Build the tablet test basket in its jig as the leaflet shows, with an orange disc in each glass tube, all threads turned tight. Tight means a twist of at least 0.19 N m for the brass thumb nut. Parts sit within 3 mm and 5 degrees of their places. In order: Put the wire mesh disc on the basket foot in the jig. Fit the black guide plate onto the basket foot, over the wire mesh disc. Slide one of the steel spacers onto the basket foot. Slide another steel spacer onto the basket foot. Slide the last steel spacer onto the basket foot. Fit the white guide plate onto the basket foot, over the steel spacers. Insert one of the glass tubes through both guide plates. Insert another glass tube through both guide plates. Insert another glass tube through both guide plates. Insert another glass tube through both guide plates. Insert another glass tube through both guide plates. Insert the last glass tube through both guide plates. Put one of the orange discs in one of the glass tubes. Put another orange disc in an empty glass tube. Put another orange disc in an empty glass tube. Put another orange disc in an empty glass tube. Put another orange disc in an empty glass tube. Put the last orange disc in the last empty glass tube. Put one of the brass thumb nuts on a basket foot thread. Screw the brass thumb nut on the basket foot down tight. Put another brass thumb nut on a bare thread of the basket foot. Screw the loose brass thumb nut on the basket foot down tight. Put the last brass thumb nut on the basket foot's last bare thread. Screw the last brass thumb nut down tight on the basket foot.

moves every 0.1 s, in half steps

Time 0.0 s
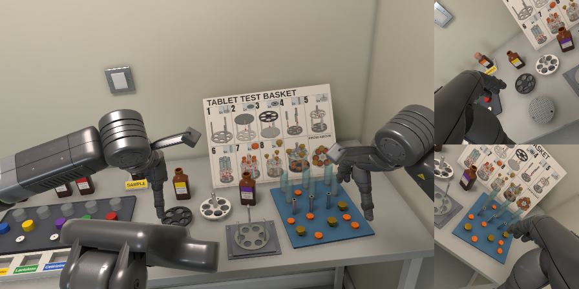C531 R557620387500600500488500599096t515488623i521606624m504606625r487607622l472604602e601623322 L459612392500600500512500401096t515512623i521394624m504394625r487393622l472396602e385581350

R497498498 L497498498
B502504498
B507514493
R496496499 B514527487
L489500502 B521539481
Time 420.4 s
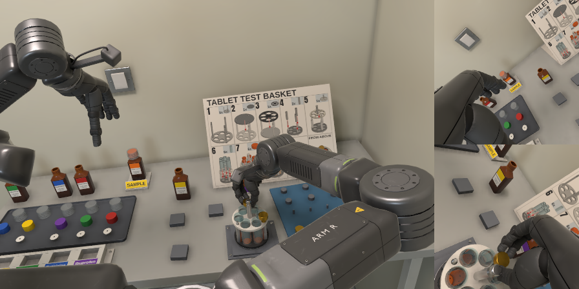C531 R504654430500600500443500582017t514531624i524563625m506563625r491540558l479540553e555589344 L433579411500600500498500400096t515512623i521394624m504394625r487393622l472396602e361567383

Rt503506499i499496499m500499500
Rt503506499r499501499l500501499
R497496498t501503500i499498500r500501500
R497496498501498498500t500501500i500499500m500500499r500500501l500500501
R498498499501482498500t500500499i500501500m500501500r500499501l500499501
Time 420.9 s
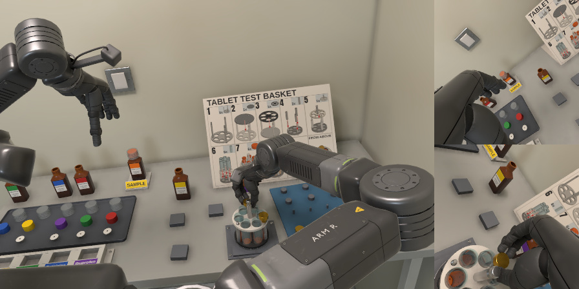C531 R504654430500600500442500581019t513529625i524563626m506563625r490541558l478541552e555589344 L433579411500600500498500400096t515512623i521394624m504394625r487393622l472396602e361567383

R498498499498454499500t500500499i500502500m500502500e496532509
R498498499500434500500t501499499i500503499m500502500
R498498499500418500500i500502500
R498498499500402500500
R498498499500392500500r500500501l501500501
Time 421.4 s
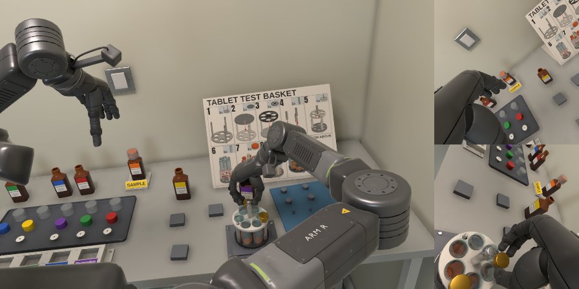C531 R504654430500600500404500526023t514528624i524566625m506565625r490541558l478540553e550597352 L433579411500600500498500400096t515512623i521394624m504394625r487393622l472396602e361567383

R498498499500386500500r500500502e430512583
R497498498500382500500r500500503l500500502
R497496498501382498500t500499501m500501501r500500504l500500503
R498496496501398498500r500500502l500500502
R500496497500442497500r500500502
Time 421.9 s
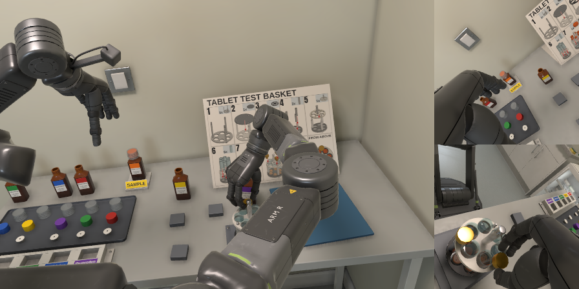C531 R503654430499600501422500437025t514527624i524566626m506566625r490541562l478540556e531599372 L432579411500600500498500400096t515512623i521394624m504394625r487393622l472396602e361567383

Rl500499501
R502496497500498497500r500500502l501499502
Rr500500502l501499503
Rt501500500r500500502
Rr500500502
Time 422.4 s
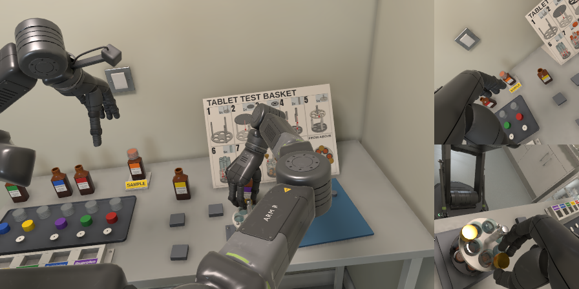C531 R504654430500600500424500435025t515527625i524566626m506566626r490540565l479539559e528599374 L433579411500600500498500400096t515512623i521394624m504394625r487393622l472396602e362567383

Rt501502500i500499500m500499500l500500501
R498498499500502500500t501508498i499496499m500496499
R500498497500520500500t500502500i500498500m500498500e515494489
R500498497501562498500t500505499i500497499m500497499
R498498496501598498500t501514496i499493498m500494497r500500498l500500498
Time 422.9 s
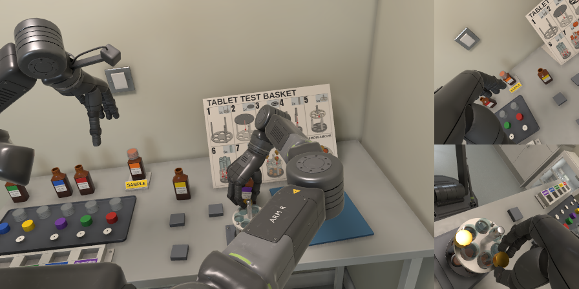C531 R504654430501600500413501450020t515529624i524565625m506564625r490540566l479539560e533599371 L432579411500600500498500400096t515512623i521394624m504394625r487393622l472396602e362567383

R498498496502614501500t503523492i498489497m499490496r500500497l501500497e592496416
R500496497502620501500
R497496498502620501500t504520493r500500497l501501497
R496496499502612501500t504518494r500500497e553474427
R496496499502596501500t504516495i499491497m500493497l500500498
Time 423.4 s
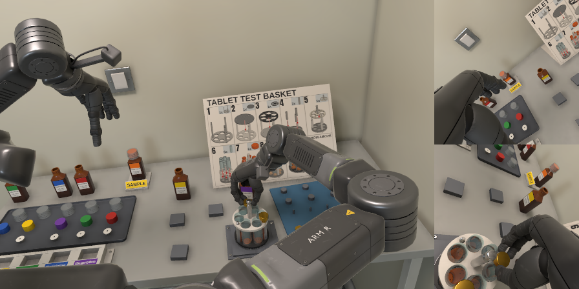C531 R504654430501600499416501554016t514531624i523563625m505562624r490540561l479540555e552596350 L433579411500600500498500400096t515512623i521394624m504394625r487393622l472396602e361567383

R497496498502584501500t503514496i499492498m501494498r500500497l500500498
R496496499502568501500t503512496i499494498m501496498l500500498e514476473
R496496499502540501500t503511497m500497499r500501497l500501498
Rt503510498i499495499l500501498
hold
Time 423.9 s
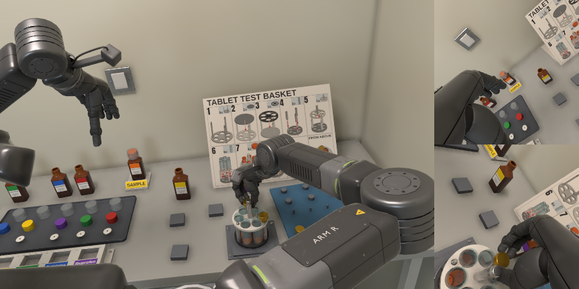C531 R504654430500600500443500582017t514530624i524563625m506562625r491541557l479541552e555591344 L433579411500600500498500400096t515512623i521394624m504394625r487393622l472396602e361567383

Rt503511497m500497499r499501499
Rt503509497i499496498l500501499
Rt501504499i500498499m500499499
R497496498500496500500t500499500i500501500m500501500r501499500l500500501
R497496498500476500500t500499500l500499501
R498498499500448500500t500499500i500502500m500502500
R498498499500428500500t500499500i500502500m500502500
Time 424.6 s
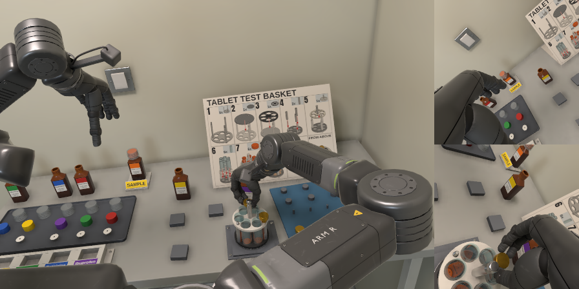C531 R504654430500600500425500566022t514528624i524565625m506564625r491541557l478541552e554592346 L433579411500600500498500400096t515512623i521394624m504394625r487393622l472396602e361567383

R498498499500412500500
R498498499500398500500
R497498498500388500500
R497498498500386500500r500499502l501499502e425512587
R497498498500384500500m500501500r499501505l501498503
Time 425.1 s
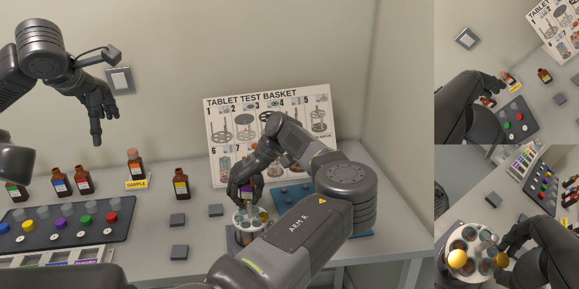C531 R504654430500600500402500480023t514527624i524566625m506565625r491540558l478540553e543598362 L433579411500600500498500400096t515512623i521394624m504394625r487393622l472396602e361567383

R498496499501384498500
R498496496501410498500t501500500r499500504l501499502
R500496497500454497500r500499503l500500502
Rr500499503l500500502
hold
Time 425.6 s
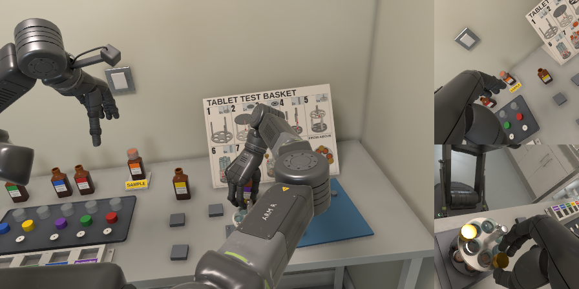C531 R503654430500600500425500434024t515527624i524566625m506566625r490540564l479539557e528599374 L433579411500600500498500400096t515512623i521394624m504394625r487393622l472396602e362567383

Rl500500501
Rr500500501l500500501
Rt500501500r500500501l500500502
R497498498500502500500m500501500r500500501e499492502
R497498498500504500500t501511497i499495499m500496499r500500499l501501500e501494498
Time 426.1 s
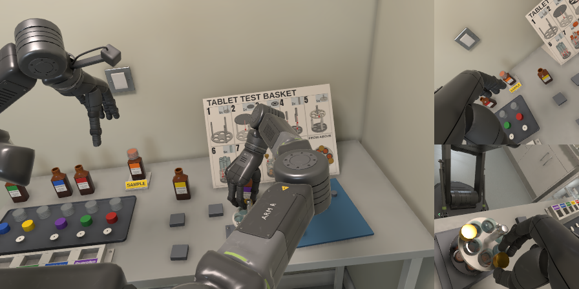C531 R503654430500600500424500435023t515528624i524566625m506566625r490540566l478539559e528599374 L432579411500600500498500400096t515512623i521394624m504394625r487393622l472396602e362567383

R500496497500528500500t500503500i500498500m500498500r500500501l501500501e523500485
R500498497500564500500t500507498i500497499m500498499r499500500
R498496496500592500500t502519494i499492497m500494497r500500498l500500498e581496432
R498496496502602501500t504530488i498486495m500488495
R498496496502602501500t505527489m500489496r500500497l501500497
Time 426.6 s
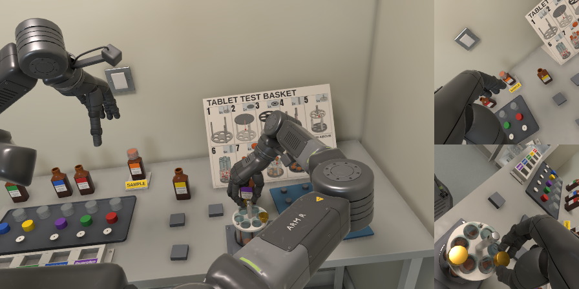C531 R504654430500600500400500495016t513533623i524564625m506563624r490540564l479539557e542598363 L433579411500600500498500400096t515512623i521394624m504394625r487393622l472396602e362567383

R495496496502602501500t506526489i498486495r500500497l501501497e565488423
R495496496500600500500t507525491i497487496r500500497
R494496498500598500500t507522491i497488496m499490496r500500497l500500498
R494496498502576501500t507519494i497490497m499492497r500500497l500500498e526476457
R496496499503540502500t507516495i498492498m500494498l500500498
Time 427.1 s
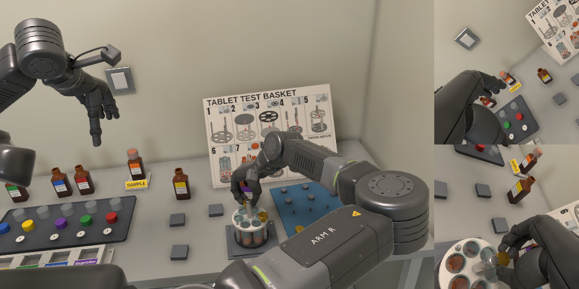C531 R504654430500600500425500566016t513532623i523564625m505563624r490540559l479540554e554594347 L433579411500600500498500400096t515512623i521394624m504394625r487393622l472396602e361567383

Rt507514496m500495498r500501497l500501498
Rt507513496i499492498l500501498
Rt506512497m500496499
Rt504509497i499494498m500498499
R497496498501498498500t501503500i499498500m500499500l500500501
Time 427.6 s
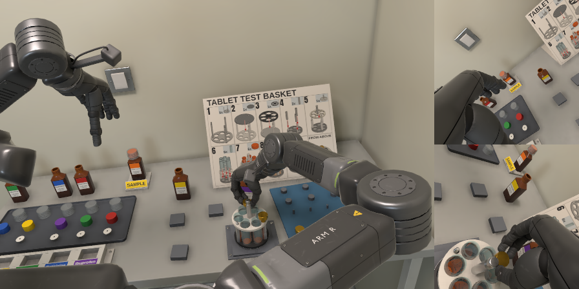C531 R504654430500600500426499567017t514531624i524564625m506563624r490541557l478541551e554593346 L433579411500600500498500400096t515512623i521394624m504394625r487393622l472396602e361567383

R497496498500490497500t499500500i500501500m500501500r500500501
R497496498498460499500t500499500i500502500m500502500
R497498498500426500500i500502500m500502500
R497498500500406500500
R497498500500400500500i499500500
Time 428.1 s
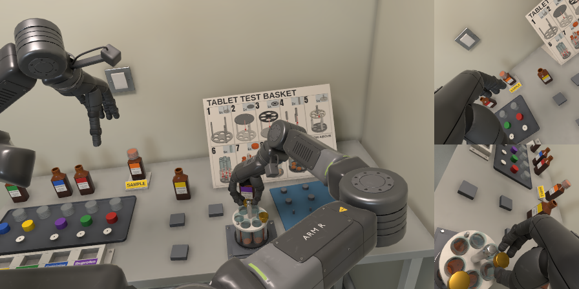C531 R504654430500600500402500521022t514529624i523566625m506565624r490541558l478541552e550596353 L433579411500600500498500400096t515512623i521394624m504394625r487393622l472396602e361567383

R497498498500398500500i500499500m500499500
R498498496500398500500
R498498496498398499500e413500580
R497496498500402497500t499501499
R497496498500434497500
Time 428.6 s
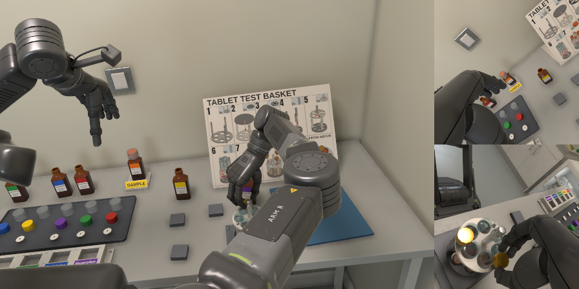C531 R503654430499600501421500439021t514528624i523565625m506564624r490541558l478541552e531598372 L432579411500600500498500400096t515512623i521394624m504394625r487393622l472396602e361567383

R500496497498472499500t499502499
hold
hold
hold
R497498498t501502500
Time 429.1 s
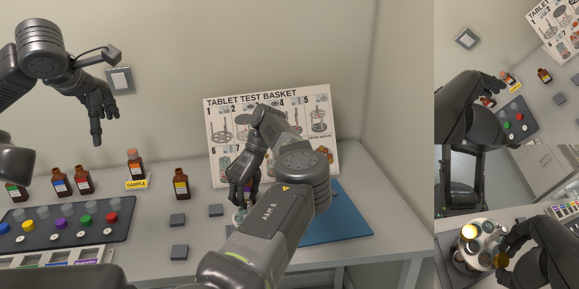C531 R504654430499600500424499435020t513529623i523565625m506564624r490541558l478541552e528599374 L433579411500600500498500400096t515512623i521394624m504394625r487393622l472396602e362567383

Rt502499501i500498500m501502501r500499508l501498507
R497498498501502498500t503508499i500495499m500497500r500500507l501498506
R498498499501508498500t504520494i499490497m500492497r500500503l501500503
R500498497500538500500t504528489i498487495m499488494r500500497l500501498e532494476
R498498496500574500500t503523491i498488496m500491496r500500497l501500497
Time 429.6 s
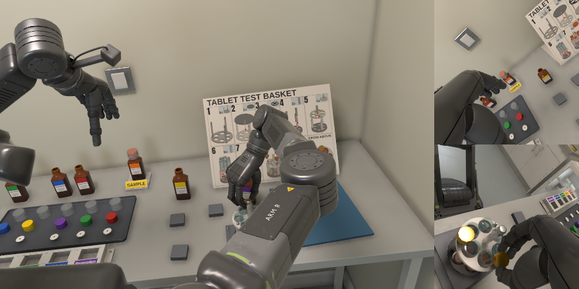C531 R504654430500600500414500449016t513532623i524563625m506562624r490540562l479540556e530598373 L432579411500600500498500400096t515512623i521394624m504394625r487393622l472396602e362567383

R498496496500598500500t504522492i498487496m500491497r500500497l500500498
R498496496502602501500m500490497r500500497l500501498e581494425
R497496498502602501500t507519494i498490497m500491497l500501498
R497496498502602501500t508516496i498492498m500493498r500501497l500501498
R497496500502600501500t509512497i498494498m500495498l500501498e549480432
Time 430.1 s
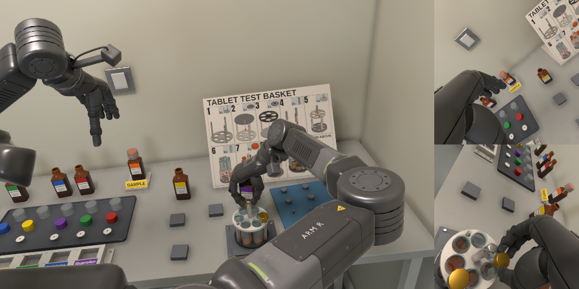C531 R504654430500600500406500534015t510532623i525561625m507562625r491541558l479541553e549596354 L433579411500600500498500400096t515512623i521394624m504394625r487393622l472396602e361567383

R497496500502596501500t509508498i498496499m499497499l500501498
R496496499502568501500t509506499i498498499m499498499r499501499e521474464
Rt508504499m500501500
R495498496500508500500r499501500l500500501
R497498498t508507499i499495499m500499500
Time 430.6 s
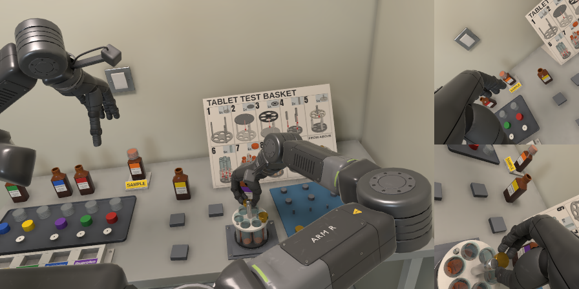C531 R504654430500600501426499567018t514530624i523563625m506562624r490542557l478541552e554592346 L433579411500600500498500400096t515512623i521394624m504394625r487393622l472396602e361567383

Rt506512497i499494498m500497499r500501500
R497496498500498500500t503508498i500496499m500498499l500500499
R497498498498496499500t499501500i500499500m500500499r500500499l500500499
R497498498498482499500t499499500i500501500m500501500r500499500
R497498498498448499500t499498500i500502500m500502500
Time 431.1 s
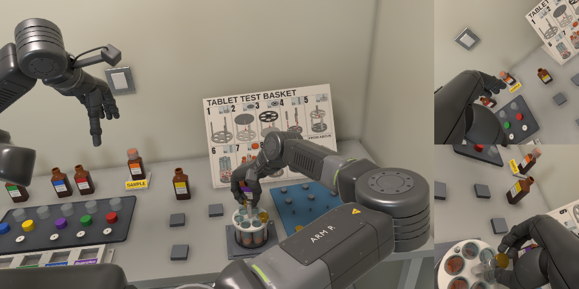C531 R504654430500600500420500561020t514528624i523564625m506563624r490542557l478541552e554592347 L433579411500600500498500400096t515512623i521394624m504394625r487393622l472396602e361567383

R498498499498418499500
R497498500500404500500
R497498500500400500500
R498498499500398500500
R497496498500398500500t501500500m500501501r500500502l500500501
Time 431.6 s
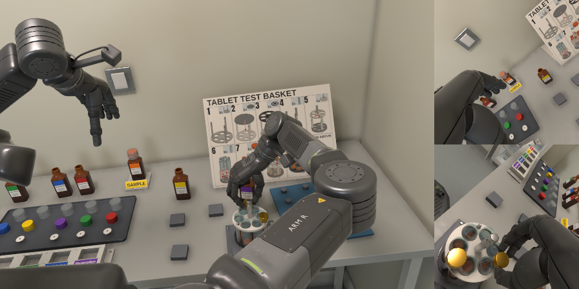C531 R504654430500600500402500480022t514527624i524565625m506564624r490541557l478541552e542598362 L433579411500600500498500400096t515512623i521394624m504394625r487393622l472396602e361567383

R498498496500398500500i500501500e412498577
R498496496501410498500m500502501r500498503l501497503
R498494499501446498500m500501500r500498503l501498503
R500496497500480497500
Rr500500502
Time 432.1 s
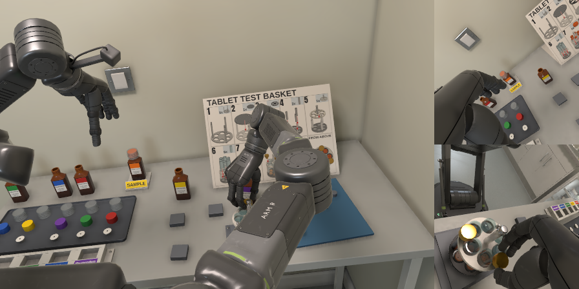C531 R503654430500600500425500434024t514527624i524566625m506566625r490539561l478539555e528598374 L432579411500600500498500400096t515512623i521394624m504394625r487393622l472396602e362567383

R500498497l501500502
Rt501501500i500499500r500501505l501500505
R497498500500502500500t501502500
R498498499500506500500t501512497i499494498m500495498r500501502l500500501
R498498496500532500500t500502500i500497500m500498500r500500501l500500501
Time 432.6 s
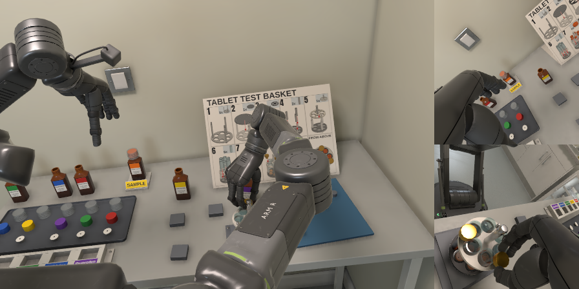C531 R503654430500600500422500437019t515530624i523564625m506564624r490540566l479539559e528598374 L432579411500600500498500400096t515512623i521394624m504394625r487393622l472396602e362567383

R498498496501568498500t501509498i500496499m500497499r500500499l500500499e562496456
R498496496500592500500t503521493i499490497m500493497r500500497l500500498
R500496497500602500500t505530488i498486495m499488495l501500497e580490422
R497496498502602501500t507526490i498488496m499490496r500500497
R497496498502602501500t509524491i497488496r500500497l501501498
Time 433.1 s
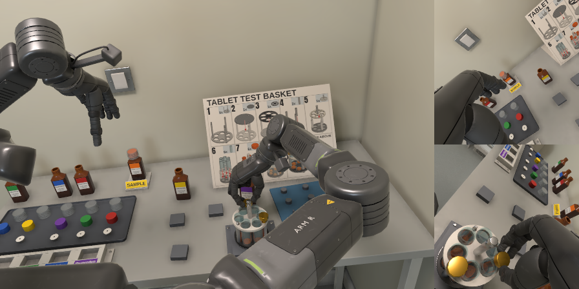C531 R504654430501600500401501514014t508534623i525562625m505562624r490540562l479539557e546596359 L433579411500600500498500400096t515512623i521394624m504394625r487393622l472396602e361567383

R496496499502600501500t512520493i497490497l501500498e551484433
R496494499502598501500t513517495i497491498m501493498r500500497l500500498
R496494499502572501500t513513496i498493498m501495498r500500497l500500498e524470460
R496494499502536501500t513511497i498494498m501496499l500500498
Rt511508498i498494498m500499500r500501497l500501498
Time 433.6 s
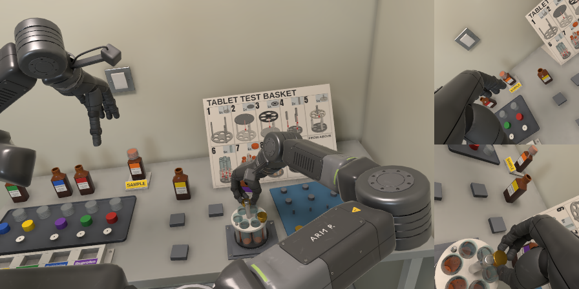C531 R504654430500600501426500567013t512533623i524565625m506559623r490540559l479540553e554591346 L433579411500600500498500400096t515512623i521394624m504394625r487393622l472396602e361567383

Rt508505499i498495498m500503501l500501498
Rt507504499m500504501
R496500495t505503500i499496499m500502501
R496500495500498500500t502502500i500499500m500499500r500500501l500500501
R496500495500488500500t500501499i501501500
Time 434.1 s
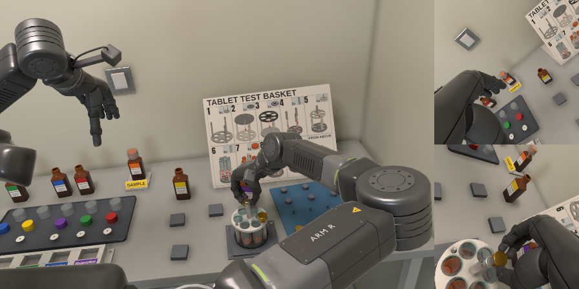C531 R504654430500600501425499567017t511531624i523565625m506561624r490541557l478541552e554591346 L433579411500600500498500400096t515512623i521394624m504394625r487393622l472396602e361567383

R498500496498456499500t501500499i501502500m500499499e488528523
R498500496497422498500t501499499i500503500m500501499
R497498498498404499500i500502500
R496498499499400502500i500500501m500501500
R497498498499400502500t501501500i500499500e434510578
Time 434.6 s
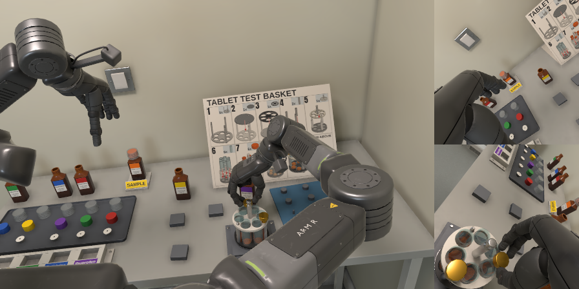C531 R504654430500600500400500501021t512529623i524567626m506563623r490541558l478541553e547597357 L433579411500600500498500400096t515512623i521394624m504394625r487393622l472396602e361567383

R497496498500398500500
R498498496501398498500t500502500e415498577
R498498496501404498500
R498496499500438497500t500503500
R498496499498476499500
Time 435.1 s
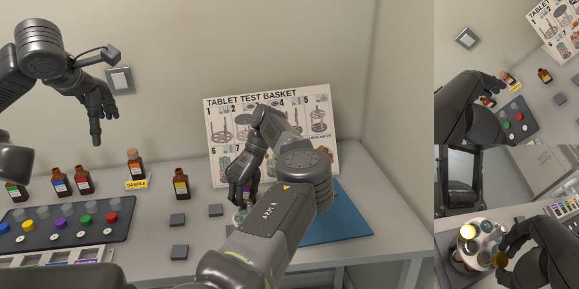C531 R503654430500600500424500435020t513529624i524566625m506563624r490541558l478541553e529598374 L432579411500600500498500400096t515512623i521394624m504394625r487393622l472396602e361567383

hold
R501498496
Rt500503499
hold
R501498496
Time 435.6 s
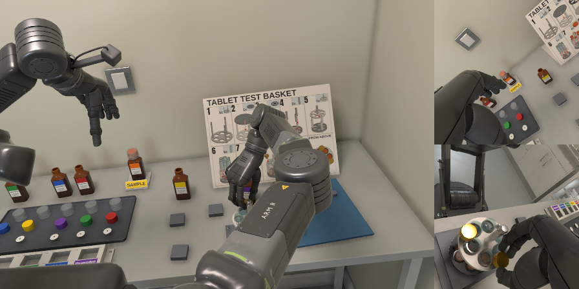C531 R503654430499600500424500435020t512530623i524566625m506563624r490541558l478541553e528598374 L433579411500600500498500400096t515512623i521394624m504394625r487393622l472396602e362567383

hold
R499498494501500498500m500499499
hold
hold
Rm500498500
Rt505504501i497493500m498491501
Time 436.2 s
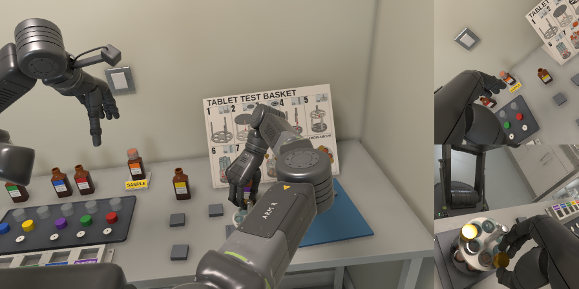C531 R504654430500600500424500435020t512530623i524566625m506563623r490541558l478541553e529598374 L433579411500600500498500400096t515512623i521394624m504394625r487393622l472396602e362567383

Rt507509502i497492500m497491501
Rt508510501i498492500m497491500
Rt508510500i499492500m498491500
Ri499492499m500490499
Rt505510498i499490498m502491498
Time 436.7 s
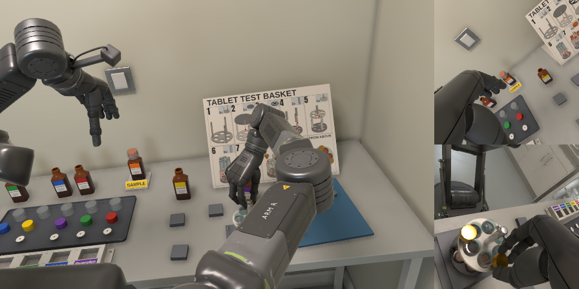C531 R504653430500600501424500435016t516529627i521562627m501556627r490541558l478541553e528598374 L433579411500600500498500400096t515512623i521394624m504394625r487393622l472396602e362567383

Rt502511498i499488497m503493497
R501502498
Rt500512497m502504498
Rt498514497m503509499
Rt497514497m503509499
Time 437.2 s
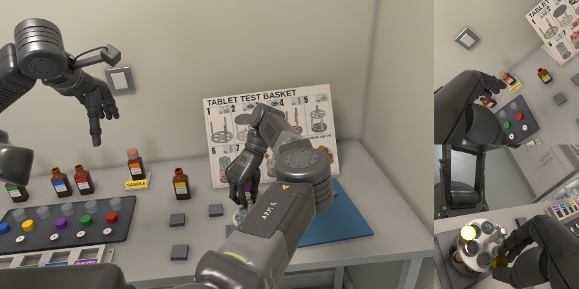C531 R504653430500600500424500435017t515528627i521561627m504559626r490541558l478541553e528598374 L432579411500600500498500400096t515512623i521394624m504394625r487393622l472396602e362567383

Rt497513498m503505499
Rt499512498m501499499
Rt501511498m498495500
R498502499500508500500
R498502499500524500500e518496488
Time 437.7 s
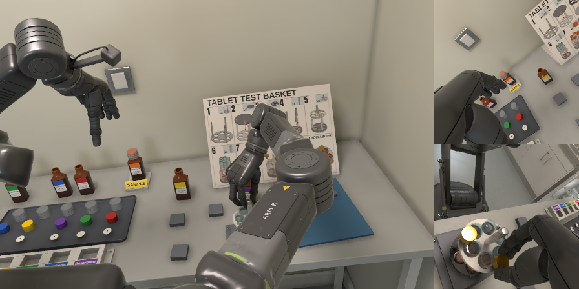C531 R504653430500600500423500436018t513529627i521561628m505561626r490541558l478541553e529598374 L433579411500600500498500400096t515512623i521394624m504394625r487393622l472396602e362567383

R498502499500536500500
R498502499500540500500t504511498m500493499
R498502499500542500500t507511498m500489497
R498502499501542498500t510510498i499490497m500487496
R499502502503542500500t512511499i499492498m500486495
